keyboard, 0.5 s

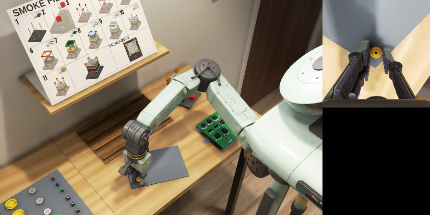R -74 1137 757, 0 100 0, 80 0 -60, 20. Base. Camera 1164, 0 71 70, 100 -1 0

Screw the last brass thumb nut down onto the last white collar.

> d21 r54 w18 q4 x7
